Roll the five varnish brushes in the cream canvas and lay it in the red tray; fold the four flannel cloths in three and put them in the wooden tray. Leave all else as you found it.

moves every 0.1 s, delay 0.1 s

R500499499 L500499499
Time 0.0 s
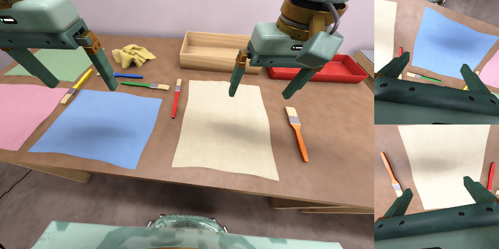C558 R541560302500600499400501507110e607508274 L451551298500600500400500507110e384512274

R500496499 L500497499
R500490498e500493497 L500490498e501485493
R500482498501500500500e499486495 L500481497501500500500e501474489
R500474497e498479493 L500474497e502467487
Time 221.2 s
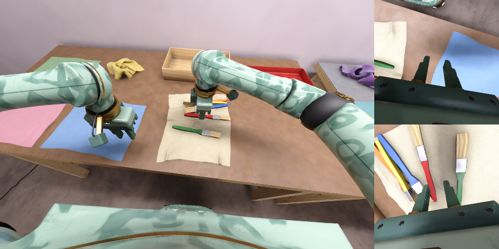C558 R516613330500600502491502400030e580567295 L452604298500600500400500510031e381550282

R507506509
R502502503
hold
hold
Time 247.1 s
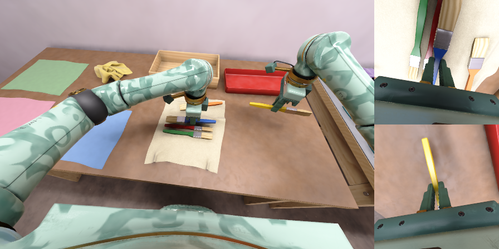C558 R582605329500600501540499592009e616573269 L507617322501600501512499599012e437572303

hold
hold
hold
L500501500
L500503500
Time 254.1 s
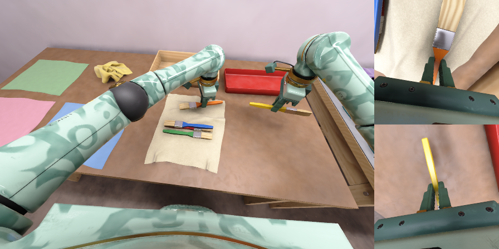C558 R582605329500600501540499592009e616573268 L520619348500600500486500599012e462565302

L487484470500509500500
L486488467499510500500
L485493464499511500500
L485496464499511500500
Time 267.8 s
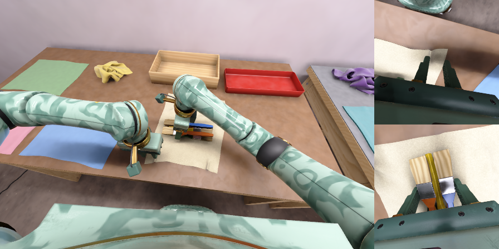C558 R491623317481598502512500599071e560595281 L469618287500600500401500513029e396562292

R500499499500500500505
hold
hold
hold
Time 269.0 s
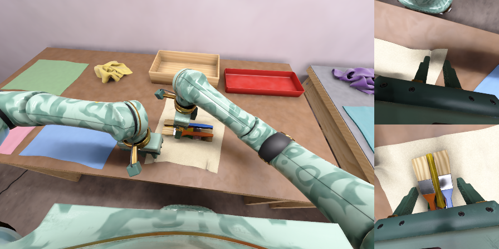C558 R492616317481598502512500599084e562590285 L469618287500600500401500513029e396562292

R516487493499505497494
R518490490498510496494
R517493488497515496494
R516496487497517496494
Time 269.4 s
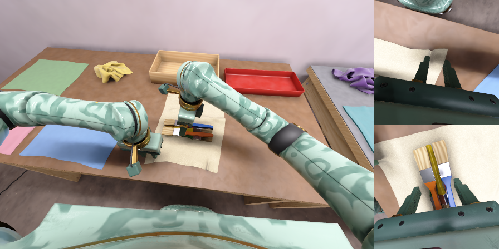C558 R498611314486599502522501598069e570584288 L469618287500600500401500513029e396562292

R515497486497518496494e515489505
R513498485497519496494
R512498485497519497494
R512499485498518497494
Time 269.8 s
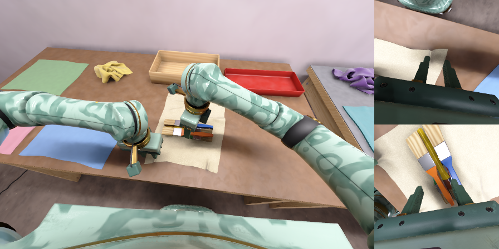C558 R504610309491600502543502590060e574581289 L469618287500600500401500513029e396562292

R511499485498518497494
R510500485498518497494
R510500485499518497494
R510501484499518497494
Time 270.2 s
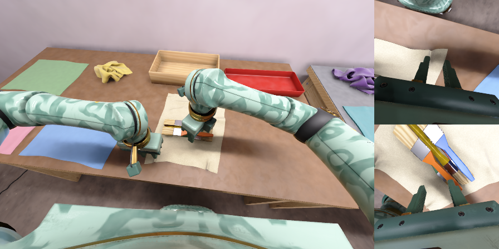C558 R509610302496600501568502573045e581574291 L469618287500600500401500513029e396562292

R509502485499519498494
R508502485499519498494e507495499
R508502485499518499494e507496499
R508503484499518499494e508496499
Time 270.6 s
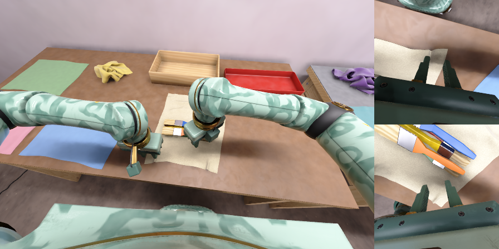C558 R513612296499600500586500552033e584572291 L469619287500600500401500513029e396562292

R507504485500519500500
R506504485500519500500 L502500500
R506504485500518500500 L503501499
R505505485500518500500 L504501499500499500500
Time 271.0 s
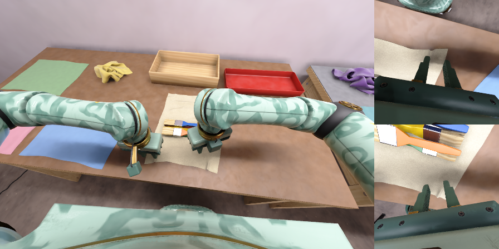C558 R516613289500600500596500527030e588570291 L470619287500600500401500513029e397562293

R504506486500519500500 L504501500
R504507487500519500500 L504501500
R503509486499518500500 L504502499
R501511487499518500500e500507497 L504502499500499500500
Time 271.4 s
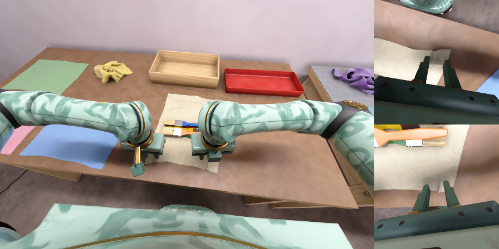C558 R517616284500600501600500500030e589570290 L471619287500600500401500512029e399563294

R499511489500517500500e498509497 L504501499
R499507493500511500500
R500502497500504500500 L501500500
R500500499
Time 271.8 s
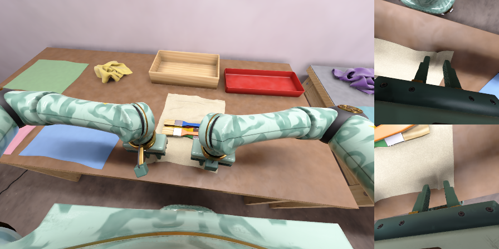C558 R517620280500600500598500480030e589572289 L472620287500600500401500511029e400563294

hold
L500500499
R500503499 L500503498
R499506499 L500506497
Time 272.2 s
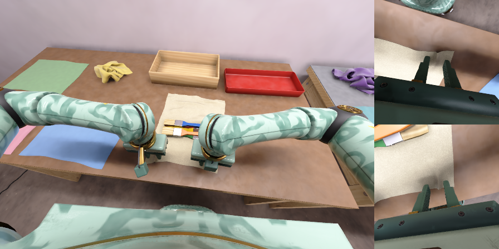C558 R517620280500600500598500480030e589572289 L472620287500600500401500511029e400563294

R499508498 L500507496
R499508498 L500507496
R500508499 L499508497
R500507499 L499508498
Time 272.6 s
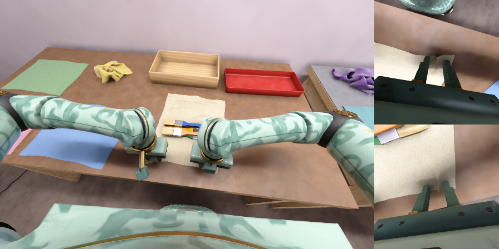C558 R517624280500600500598500480030e589576288 L472624285500600500401500511029e400566293

R500504499
L500501500
R500502500500500500494 L501502500500500500494
hold
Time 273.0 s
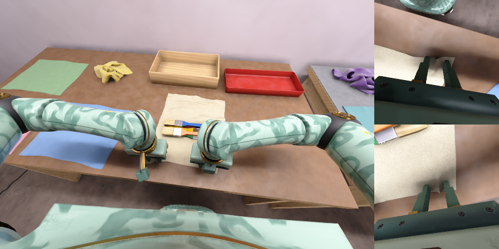C558 R517625280500600500598500480025e589576288 L472625286500600500401500511024e400567293

hold
hold
R500502500500500500494 L500501500500500500495
R499502500 L501501500
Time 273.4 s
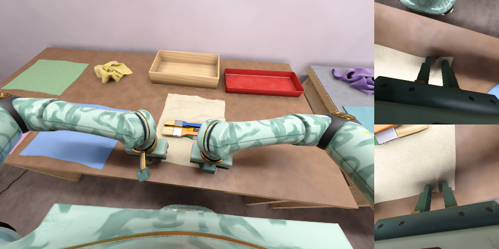C558 R517625280500600500598500480018e589576288 L472625286500600500401500511019e400567293

hold
hold
R500502499500500500496 L500501499500500500495
hold
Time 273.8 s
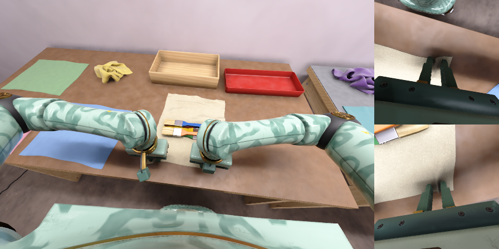C558 R517625280500600500598500480014e589576288 L473625286500600500401500511014e400567293

R500502500 L501501500
R499502500500500500495 L501501500500500500496
hold
hold
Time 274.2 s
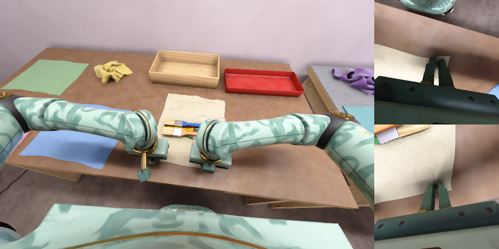C558 R516625280500600500598500480009e588576288 L473625286500600500401500511010e401567294

R499502500500500500497 L501501499500500500497
hold
R499502500500500500504 L501501500500500500503
hold
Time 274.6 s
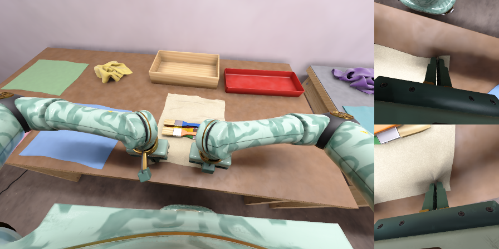C558 R516625280500600500598500480004e588576288 L473625285500600500401500511005e401567294

R500502500500501500497 L500501500500500500497
L501501500
R499502500
hold
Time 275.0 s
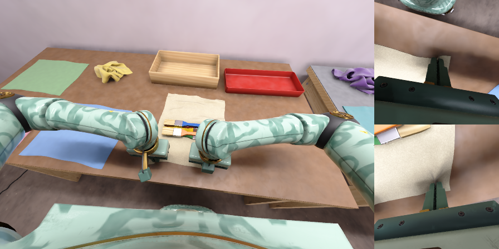C558 R516625280500600500598500480002e588576288 L473625286500600500401500511003e401567294

hold
R500502499500500500504 L500501499500500500504
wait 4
R500495502498500500500 L501495502498500500500
R501488504497500500500 L501488504497500500500e500493503
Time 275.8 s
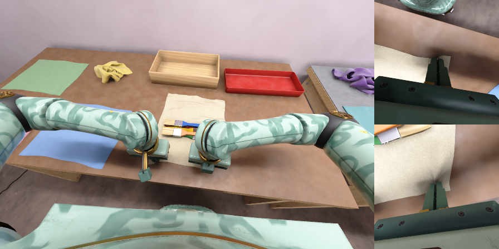C558 R516624280500600500598500480002e588576288 L473624285500600500401500511003e401566294

R502484507496500500500 L501483506496500500500e501490504
R502483508495499501500 L501483506495500501500e501488505
R502483509495499501500 L502483509495500501500
R502483511494499501500 L502483510494500501500
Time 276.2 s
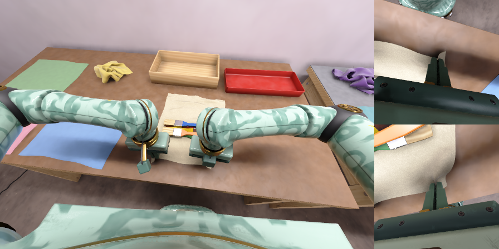C558 R516618283499600494598500481002e589570290 L474618288499600494401500511003e402561296

R502483513493500501500 L502483513493501501500
R503483516493500501500 L502483515493501501500
R504485518492499501500 L503485517492500501500
R504486519492499501500 L503486518491500501500
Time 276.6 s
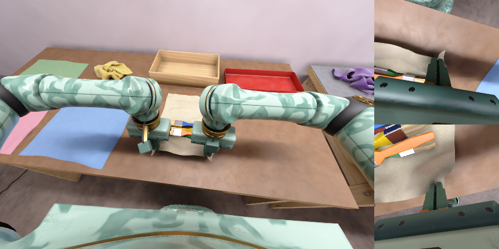C558 R517611289498599484598499481002e591565292 L475611294497599484401499512003e404555299

R504488521491499501500e499494502 L504487520491500500500
R505489522491499501500 L504488521491500501500
R505492523490499502500 L503492522490500501500
R505496524490499502500 L503496523490501501500
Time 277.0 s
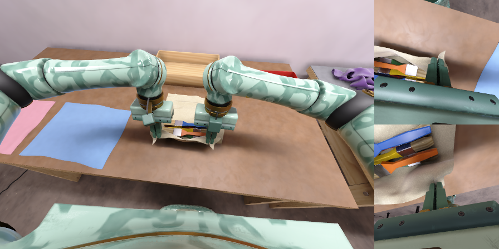C558 R519606298496596471599499483002e590562293 L477606302496596471401500512003e408552302

R505500524490499501500 L504500523490501501500
R504503523491499501500 L504503522491500501500e520504507
R504507521492499502500 L503507520491500501500
R504509520492499502500 L503510519491500501500
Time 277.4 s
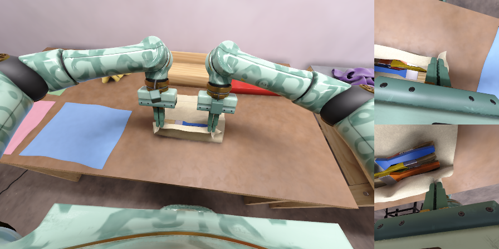C558 R521606308494590457599499485002e586562295 L478606312495590457401500512003e416552305

R504511518492499501500 L503512517492500501500
R504512517493499501500 L502512516493500501500
R503513514494499501500 L502513513494501501500
R503513512495499501500 L502513511495501501500
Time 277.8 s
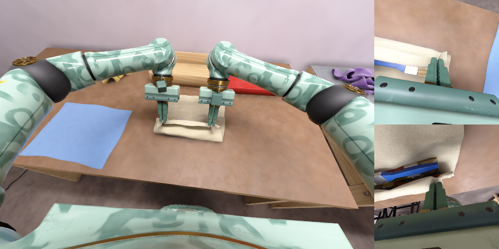C558 R522611315493585448599500486002e581563296 L479610319494585447401500513003e424554306

R502513510496499500500 L502513509496500501500
R502511508497500500500 L501511507497500500500
R501507504 L501507504499500500500
R500502501 L500502501
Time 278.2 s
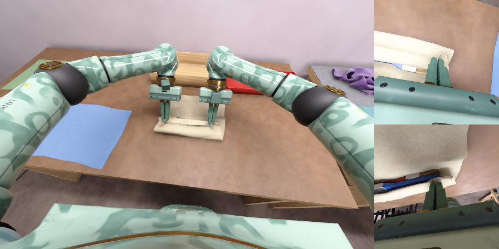C558 R523616320492581441599500487002e574565297 L480616324493581441401500513003e432558307

hold
hold
hold
hold
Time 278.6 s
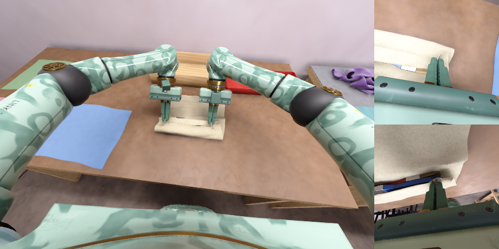C558 R523616320492581442599500487002e574565297 L480616324492581442401500513003e432558307

hold
hold
R500500500500500500512 L500500499500500500511
hold
hold
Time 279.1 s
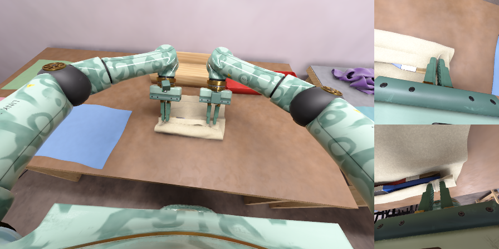C558 R523617320492581442599500487014e574565297 L480616324492581442401500513014e432558307

hold
hold
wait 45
R500499497503500500500 L500499499503500500500
R499497494509500499500 L499498496508500499500
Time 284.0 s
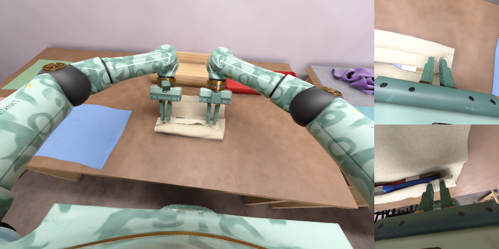C558 R523616320492581442599500487014e575565297 L480616324492581442401500513014e431558307

R499495489514500498500 L499496491514500498500
R498494485517500498500 L498495486518500498500
R498497483519500498500 L498496484519500498500
R498501485519500498500 L498500485519500498500e471506490
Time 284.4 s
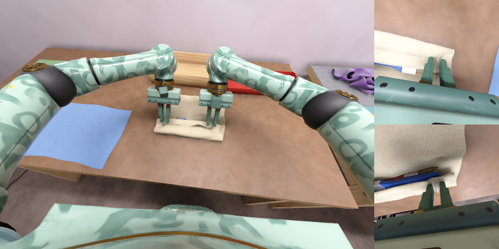C558 R523615316495592460599500487014e585567293 L479615320494592460401499513014e418557304

R498504488519500497500 L499504488519500497500
R498506492518500497500e510512492 L499507492519500497500
R499506497517500498500 L500506498517500497500
R500505503516499498500 L501504504515500498500
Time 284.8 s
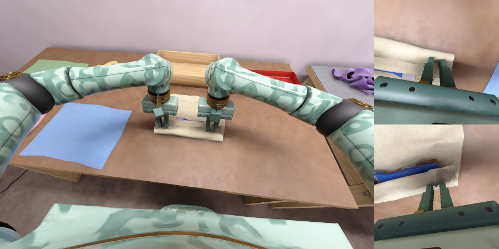C558 R522616311498599483599500486014e589569291 L479617315498599484401500513014e411560301

R502502510512499498500 L501502510512500499500
R503501516 L501501516
R503501521 L502501520
R503500523 L503500523
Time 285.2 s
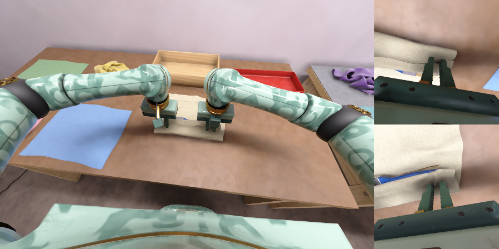C558 R523618315500600500599500487014e590572289 L479618319500600500401500513014e409562300

R503500522 L503500522
R503500521501500500497 L503501521
R503501520501500500493 L502501520
R503502518500500500505 L502501518
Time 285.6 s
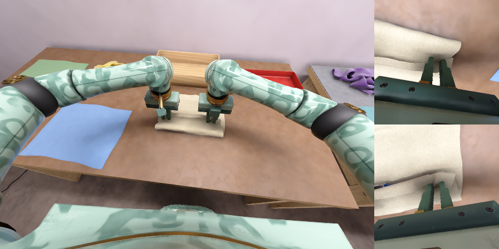C558 R524618326500600500599500487005e587571291 L481618330500600500401500513014e414562302

R502501513500500500509 L502500513
L501500506
R500499501
hold
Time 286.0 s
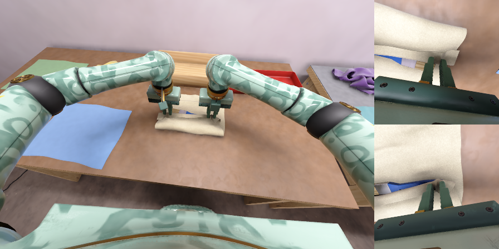C558 R525618330500600500599500487014e585571291 L482619334500600500401500513014e416562302

hold
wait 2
R501495500 L502492500500502500500
R501491500 L504485500500505500500
R502488501 L505484500500511500500
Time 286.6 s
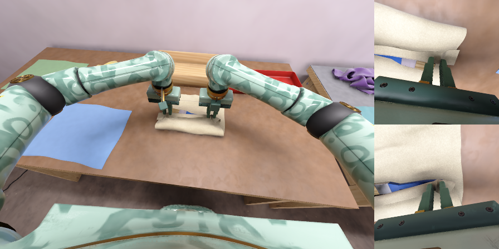C558 R525617330500600500599500487014e586570291 L482617334500600500401500515014e416560303

R503488503 L505489500500516500510
R505487507500501500500 L506492501499518500500
R507488510 L506494501499519500510
R509490512500501500500 L506495500498519500500
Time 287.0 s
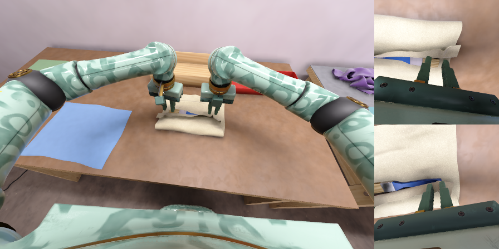C558 R526612332500600500599500487014e587567293 L484612335500600499407500537034e419559304

R509493514500501500504 L506496499497519500510
R509495516500501500500 L505496500497519500500e510504501
R509497517500501500504 L506497500496519500509
R510500517 L506498499496518500500
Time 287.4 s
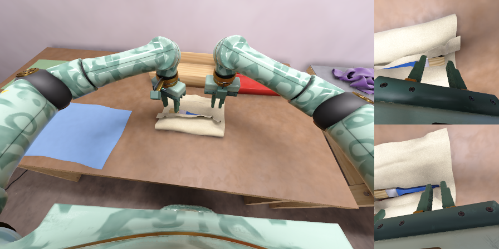C558 R530610338500600500599500485018e586565293 L486611335499600496419502559044e421560304

R509503517501501500503 L506498498496518499509
R508504517 L505498499496518499500
R507505517500501500503 L505499499495519499509
R507506517500501500500 L506500499495519499500
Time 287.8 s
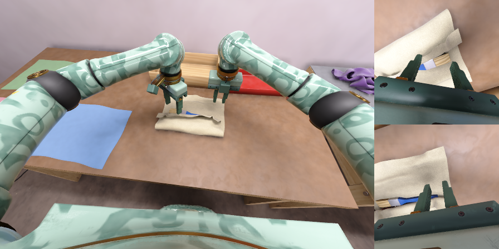C558 R533611345500600500599500484025e584565294 L489610335498600491437506578062e425561305

R506507516 L506500499495518498510
R504508515501501500500 L505500498495518498500
R503509514 L504501499495518498509
R500509513500501500500 L505501499494518498500
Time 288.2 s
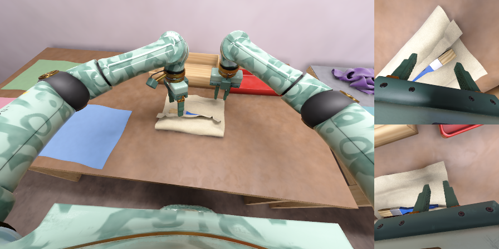C558 R536615353500600500599500483028e579566295 L491611334497599483464515592090e431562306

R498509511500501500503 L505502499494518497510
R496507507 L505503498495518497500
R496506504 L505504497495517497500
R498503502 L505504497494517496500e513508498
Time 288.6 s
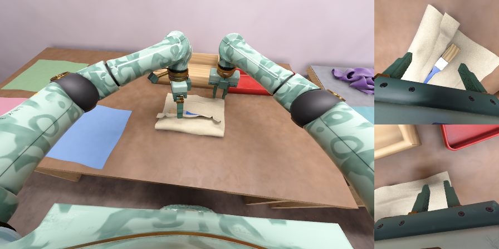C558 R535618357500600499598500482031e574567296 L493612334495597476490523597100e436563306

L504505498494517496500e513509498
L503508497493515496500
L502510496494512497500
L501507497496507498500
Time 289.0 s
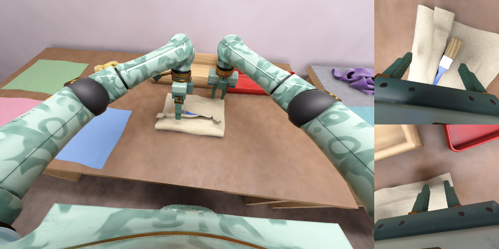C558 R535619358500600500598500482031e573567296 L495614333494595469511531594100e440566305

L500502499
hold
hold
L501502497501498501504
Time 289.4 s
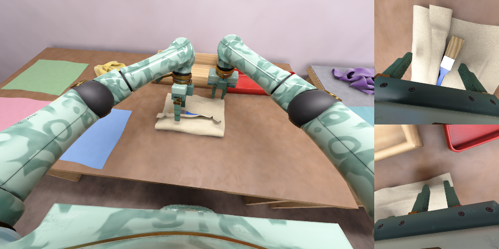C558 R535619358500600500598500482031e573567296 L495616333494594466518535592100e442567305

L501505495501496501508
L500506494500497500500
L499505494
L499502492501500500500
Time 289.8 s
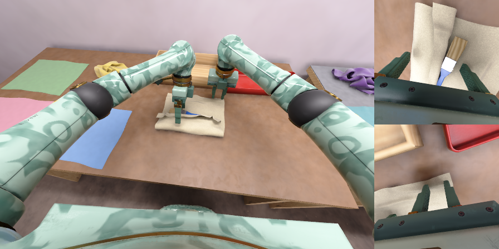C558 R535619358500600500598500482031e573567296 L495618331495594466514534593108e441568304

L499501489503500500500
L498502489505500499500
L498504490508500499500
L499505493511500498500
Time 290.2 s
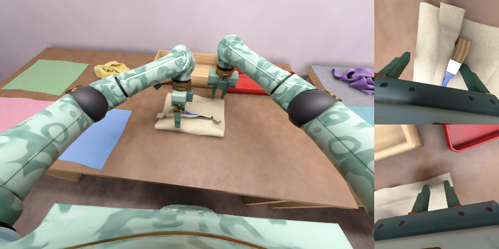C558 R535619358500600500598500482031e573567296 L495619328495595470514530594108e437570303

L500507495513500498500
L500507498514500498500
L499507499514500498500
R500500500 L499506500511500499500
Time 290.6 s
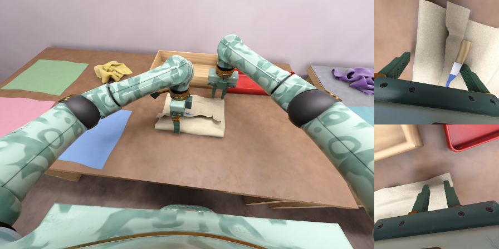C558 R535619358500600500598500482031e573567296 L495622326499600490515510598108e429577299

L500504499508500499497
hold
L500500498501500500497
L500500497500500500500
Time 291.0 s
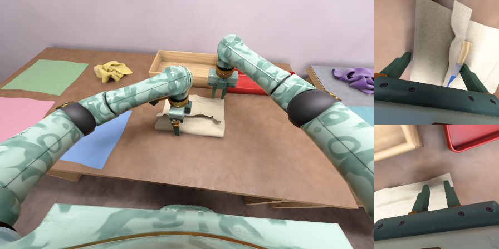C558 R535619358500600500598500482031e573567296 L494624325500600500515500599105e427579298

L499500495500500500497
L499500495
L499499495500500500497e499504498
L500499497
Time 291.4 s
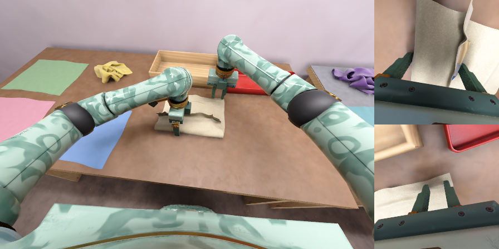C558 R535619358500600500598500482031e573567296 L494624324500600500515500599096e426579298

L500500499500500500497
hold
L500499499500500500497
hold
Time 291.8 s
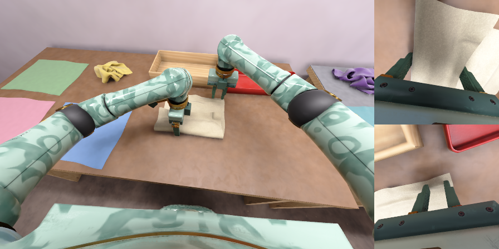C558 R535619358500600500598500482031e573567296 L494624323500600500515500599090e426580297

L500499499500500500497
hold
L500500500500500500497
hold
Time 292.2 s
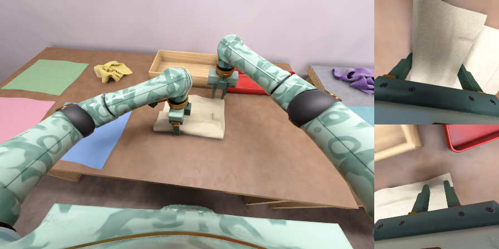C558 R535619358500600500598500482031e573567296 L494624323500600500515500599087e426580297

hold
hold
hold
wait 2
L500497499505500499500
